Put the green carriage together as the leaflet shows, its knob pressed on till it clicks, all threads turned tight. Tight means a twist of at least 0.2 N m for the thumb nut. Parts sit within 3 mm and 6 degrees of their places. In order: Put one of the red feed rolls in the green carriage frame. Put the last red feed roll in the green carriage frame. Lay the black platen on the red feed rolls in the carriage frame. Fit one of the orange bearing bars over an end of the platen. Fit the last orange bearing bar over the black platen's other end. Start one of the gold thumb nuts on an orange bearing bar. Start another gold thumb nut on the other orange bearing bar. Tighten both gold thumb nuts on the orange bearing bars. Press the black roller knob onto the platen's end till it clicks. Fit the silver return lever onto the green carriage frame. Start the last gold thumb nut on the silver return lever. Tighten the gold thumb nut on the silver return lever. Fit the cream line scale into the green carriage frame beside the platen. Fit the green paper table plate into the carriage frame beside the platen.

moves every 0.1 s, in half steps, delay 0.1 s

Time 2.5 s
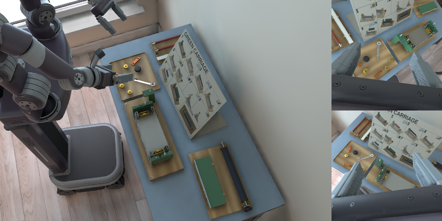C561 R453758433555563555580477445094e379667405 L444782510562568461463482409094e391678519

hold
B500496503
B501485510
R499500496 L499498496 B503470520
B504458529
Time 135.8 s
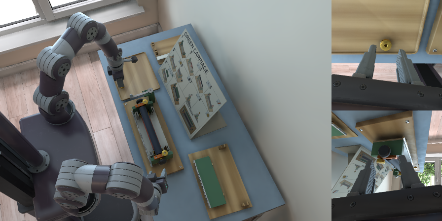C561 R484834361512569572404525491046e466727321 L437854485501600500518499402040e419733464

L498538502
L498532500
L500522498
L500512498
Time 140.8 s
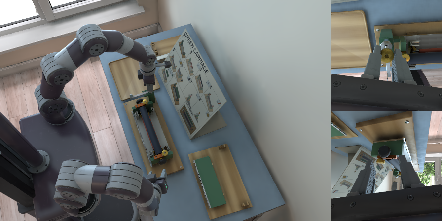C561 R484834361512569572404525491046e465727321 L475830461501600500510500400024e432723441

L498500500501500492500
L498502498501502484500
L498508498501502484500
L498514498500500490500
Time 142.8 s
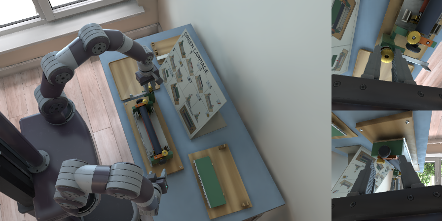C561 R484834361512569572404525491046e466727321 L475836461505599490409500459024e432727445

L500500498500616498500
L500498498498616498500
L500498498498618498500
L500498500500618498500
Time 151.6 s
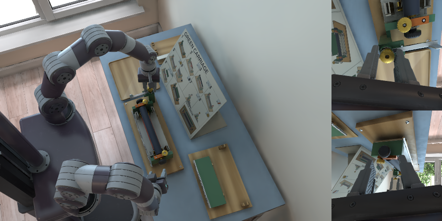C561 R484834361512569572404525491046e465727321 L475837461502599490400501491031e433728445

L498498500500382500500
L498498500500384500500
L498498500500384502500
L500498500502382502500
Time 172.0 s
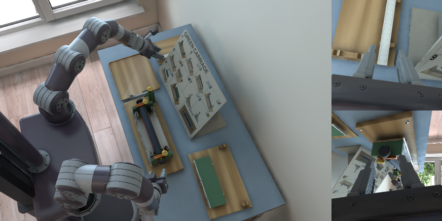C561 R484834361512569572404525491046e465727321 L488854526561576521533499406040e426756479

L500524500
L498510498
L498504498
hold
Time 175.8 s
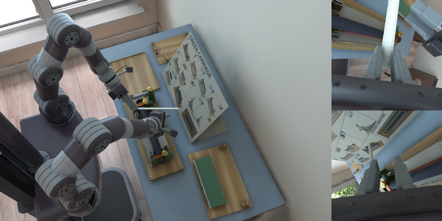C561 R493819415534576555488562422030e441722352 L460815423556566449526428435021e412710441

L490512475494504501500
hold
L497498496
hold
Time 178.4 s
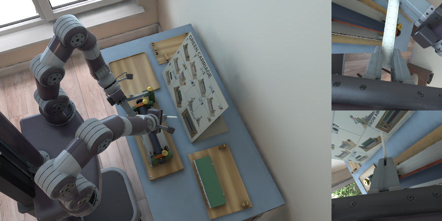C561 R490826422534576556489562422003e440730356 L458818418554564445525426438021e416714443

hold
hold
L493488505
R498498498 L481472519e463482494
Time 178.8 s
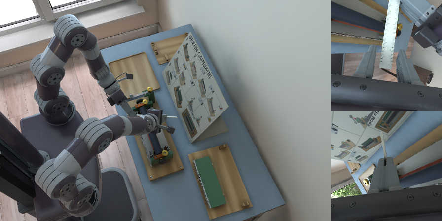C561 R490826422534576555489562422003e440730356 L458818419554564445526426438040e416714443

R492498499497488494500 L462460529
R480500501491468485500 L442454530
R470500505488448476500 L446464540513506496500
R461504507483430468500 L469484558537514490500
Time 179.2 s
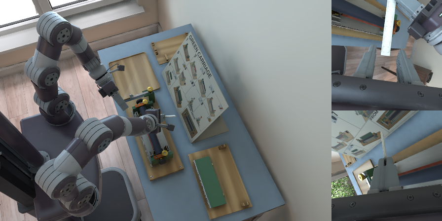C561 R488827422530576557507558419003e440730356 L449810425554565446525427437040e405708441

R457508507482420465500 L492506574558522484500
R457510507484416464500 L507524588572530480500
R456508505486416466500 L513534591574534480500
R454510506488416467500 L515538589568536482500
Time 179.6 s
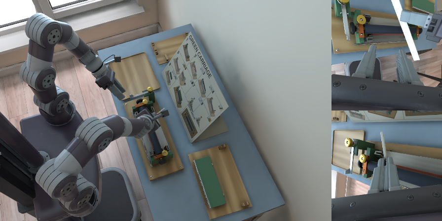C561 R478828424516577561567538436003e441729356 L448812442556577468503460408040e398705437

R452510506491414469500 L510536573557532486500
R452508506493414471500 L507530554543524489500
R454512504495416472500 L503518532527516493500
R458518503500420476500 L500506512
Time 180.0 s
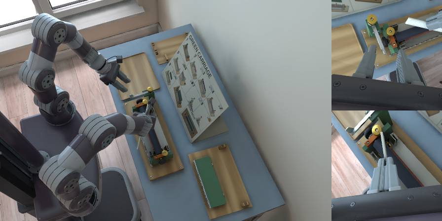C561 R468831425495580559599514490003e443730359 L450819457559580485480497402040e400710442

R466526502501436482500
R478534500502456488500
R488530498501476494500
R493514497
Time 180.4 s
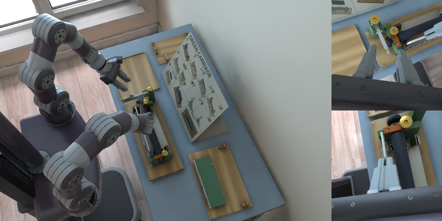C561 R462838426480582554595501532003e446735363 L450820458559580487479499402040e400711442

hold
hold
R500498498500500500500
hold
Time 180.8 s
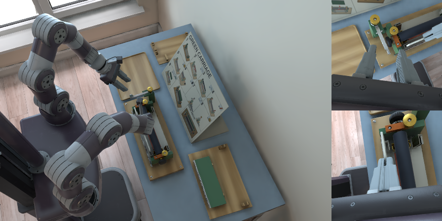C561 R461839426480582554594501534003e446736363 L450820458559580487479499402040e400711442

hold
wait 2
R500496498
hold
hold
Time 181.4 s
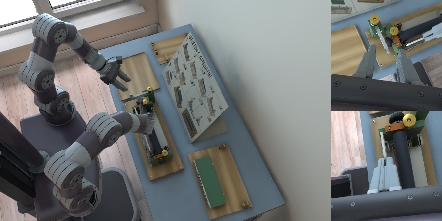C561 R462839426480582554594501534003e446736363 L450820458559580487479499402040e400711442

hold
R501514494502500498500
R503530491
R503528493
R502518498
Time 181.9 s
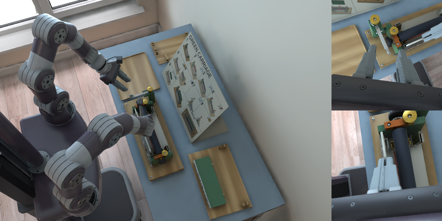C561 R462842425481582554594500534003e447738364 L450820458559580487479499402040e400711442

hold
R498500498
hold
hold
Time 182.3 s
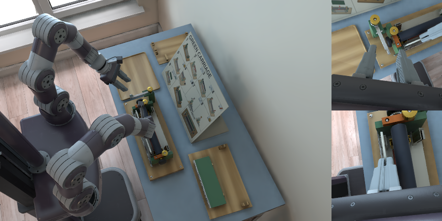C561 R462845425481582554594500534003e447740364 L450820458559580487479499402040e400711442

R500500498
R500504498
R500510498
R498514498
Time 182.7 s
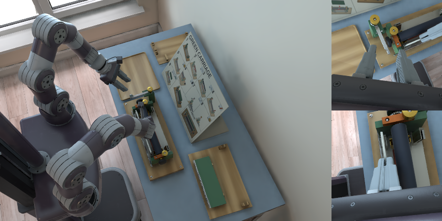C561 R462845425481581555594500534003e448741364 L450820458559580487479499402040e400711442

R498514498
hold
hold
hold
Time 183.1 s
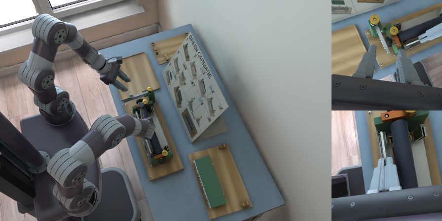C561 R462847425481582553594500534003e448742365 L450820458559580487479499402040e400711442

R498502500
R498504500
hold
hold
R498502500502500500510 L527500477499514496540
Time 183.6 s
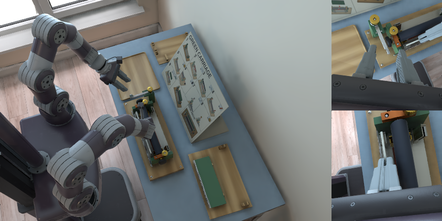C561 R462847425481582554594500534003e448742365 L450820458559580487479499402040e400711442

R498494498502500500508 L555502450499528494540
R500466498 L578502430497540494540
R503434491 L589502416495546493500
R510426462500508500500 L592502409495548495500
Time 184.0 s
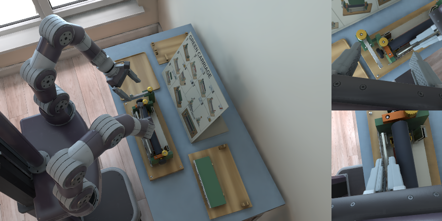C561 R462844425482582554594499534011e447740364 L461820449557578475461499408094e407713442

R519434430500518500500 L595502411497548494500
R527444408500526502500 L595502411497544496500
R529452398500530502500e483444436 L595502411498542498500e545518488
R531458393498534500500 L595504413500540498500
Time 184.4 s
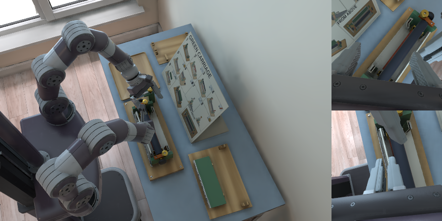C561 R466830412488582556598499522011e442727352 L482822430546576454431498427094e423719440

R531464393498536500500 L595506415500536500500
R529472398498536500500 L596504417502532500500
R527478408498534500500 L594504417504530499500
R521486430498528500500e485488480 L596504419506526499500e572552457
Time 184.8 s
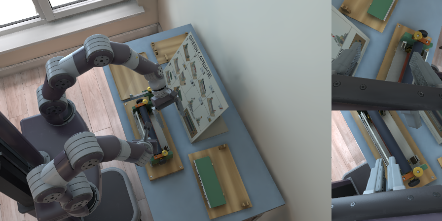C561 R474822389503582558600499496011e436718338 L503823411531577444414498449094e439729432

R512494451498518500500 L596508421508524499500
R506498473498510500500 L589526428508520499500
L577546436506514497500
L557568452503510495500
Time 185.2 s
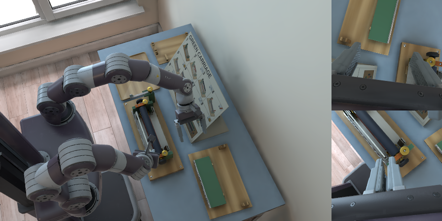C561 R477820378511582556598500481011e434716334 L523826394519580444406499467094e454743423

L537582467503506495500
L523572480
L514550489502500498500
L507524495
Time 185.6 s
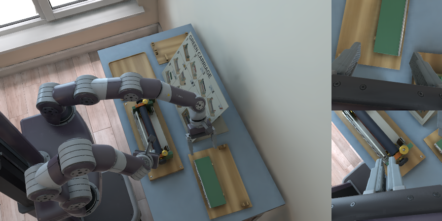C561 R477820378512582556598499480011e433715334 L533842386516582445404500472094e462763419

L500506498500500498500
L498498500
hold
hold
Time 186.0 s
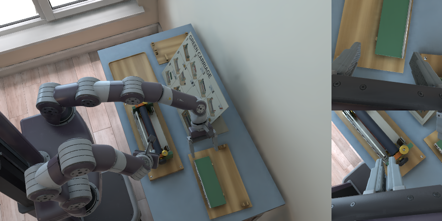C561 R477820378512582556598499480011e433715334 L534845385517582445404501472094e462767418

hold
R498498502 L498498502
hold
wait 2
L492516487
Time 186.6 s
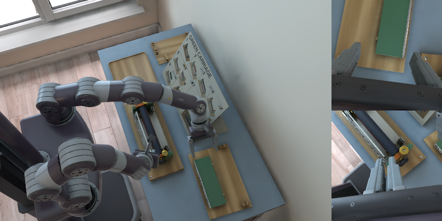C561 R477820378512582556598500480011e434715334 L534846385517582445404501472094e462767418

L490536475
L489554471
L492560475
L493546485500500500500
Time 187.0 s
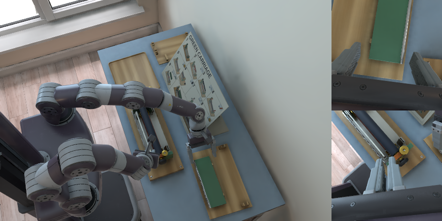C561 R477820378512582556598499480011e434715334 L532855380517582445404501472094e463772416

L495528495
L498512500
L498504502
hold
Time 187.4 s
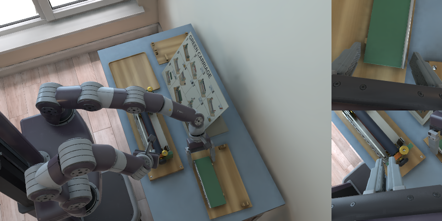C561 R477820378512582556598500480011e434715334 L532861379516582445404501472094e463778415

hold
L498498500500500500460
L498498500500500500460
L498498500500500500460
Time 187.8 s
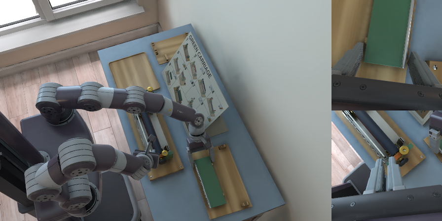C561 R477820378512582556598500480011e434715334 L532861379516582445404501472075e463778415

L498498500500500500490
L498498500500500500490
L498498500500500500490
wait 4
R500496498489478494519 L496474501
R503494491478454490500 L490448504498496502500
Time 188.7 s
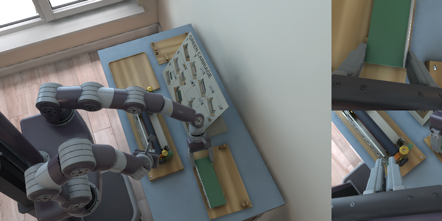C561 R477820378512582556598500480011e434715334 L532861379516582445404501472075e463779415

R506490489471436487500 L469424509496486515500
R506490487469424483500e544470523 L442412516493476530500e493446505
R507490483468418481500 L426406519492468536500
R508492485470416481500 L415408522492462540500
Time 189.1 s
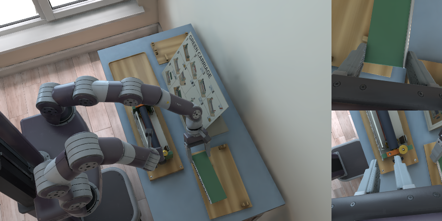C561 R479819375499591541596490527030e440711338 L526847381513582444408489463075e460764416

R509492482472416480500 L409414523491460544500
R511492482473416482500 L409420523492460546500
R513492484474416480500 L415430522493460546500
R516492485478416477500 L424440521495464541500
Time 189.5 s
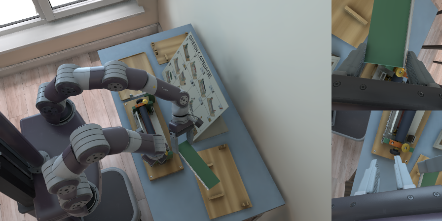C561 R481817371494598517558490581030e443709342 L508829386506581442431461439075e449741419

R516494487486416474500 L440452514495472531500
R518494489493416473500 L457466509496482523500
R520494488497416470500 L476482504498490512500
R523492490499416468500
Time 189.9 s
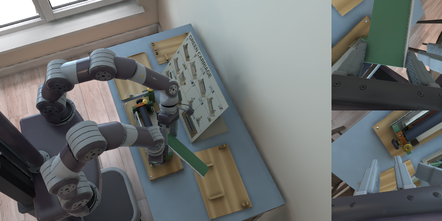C561 R486816369507600505496495600030e440708342 L495819389499580440457445428075e441731422

R521494490496418464500
R521494490494420463500 L498498500
R521494490487420462500
R521494490483424460500
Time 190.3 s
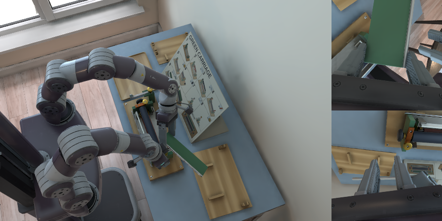C561 R491815367527595514437507578030e435707339 L494818389498580440459445428075e441730422

R515496493484438464500
R513498494485452470500
R511498494486456474500
R511496494483456472500
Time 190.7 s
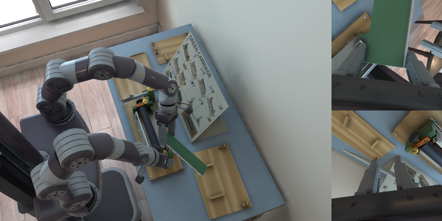C561 R495815366543588520414534538030e433708337 L494818389498580440459445428075e441730422

R513496492481456469500e480516489 Le523476502
R515498491480454467500e516500501 Le521478503
R517500491478450465500
R517502493476446464500
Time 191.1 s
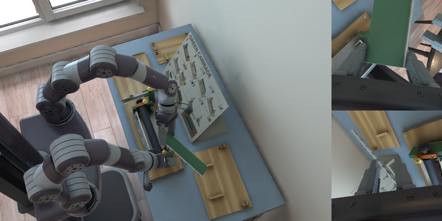C561 R498814364555580526417556501030e432710335 L494818389498580440459445428075e443727422

R511500494478454467500
R507498495484468474500
R504498497491482483500 L498498500
R500500500497492494500
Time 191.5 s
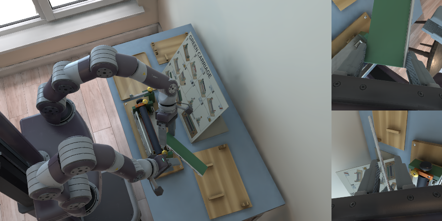C561 R501815363562570534439571466030e435713334 L494818389499580440459445428075e443727422

hold
R498498500
hold
R506506511500502500500
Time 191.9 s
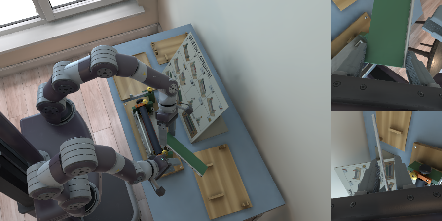C561 R502815363563569535442572463030e435713334 L494818389498580440459445428075e443727422

R519520531e547512527 Le500502500
R522526537502502502500e556514531
R514520526e538514524
R507508515e518506511
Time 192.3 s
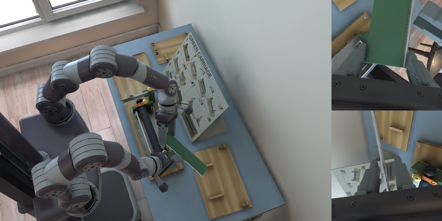C561 R505819368563570535440572464030e442716338 L494818389498580440459445428075e443727422

R501502506e509502505
Re504502501
hold
R498498502500500500470
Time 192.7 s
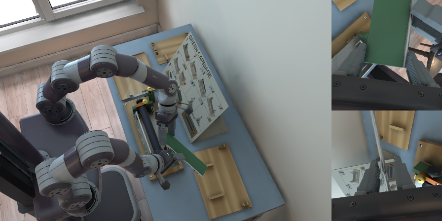C561 R507820370563569535440572464030e445717340 L494818389499580440459445428075e443727422

hold
hold
hold
hold
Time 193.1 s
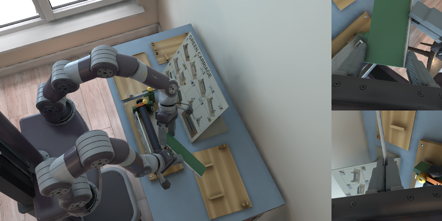C561 R507820370563569535441572465007e445717340 L494819389498580440459445428075e443727422

R496500499
hold
hold
L500496500498498498519
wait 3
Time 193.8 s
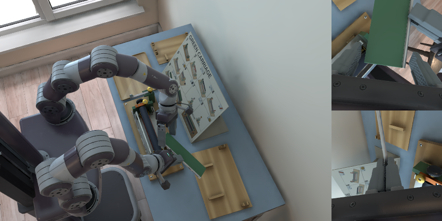C561 R506821370563570535440572464007e445717340 L494818389498580440459445428094e443727422

L497494505500500500500
L497478517
R499496504501494496500 L495460533
R496490525504476485500 L484448547
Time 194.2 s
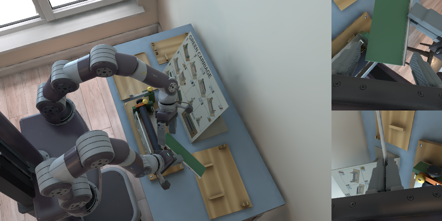C561 R507821370563570535440572464007e445717340 L494816391498580440459444428094e442726423

R494484550508454474500 L469448560499498496500
R490482571509434468500 L460460574495490483500
R483482582506420464500 L455478585495480468500
R477486583500412464500 L455494597501472457500
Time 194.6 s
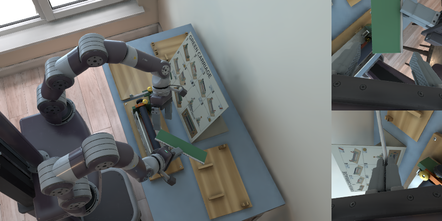C561 R506818380558558557467581452007e449720339 L489806404506578438458446427094e433718429

R477490579494410466500 L454508603512466451500
R478492573488410467500 L453520607523464456500
R476494565485412468500 L451528608533466464500
R477498559483412470500 L452536601540470475500
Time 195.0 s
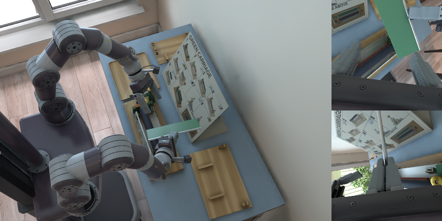C561 R501816398523550583524580445007e459725341 L479807427546573450462466414094e414711435

R479498556481412471500 L456538587540476487500
R480500552479412469500 L466530564532484497500
R482502550480414467500 L477520542522490500500
R484506547480416467500 L485512521
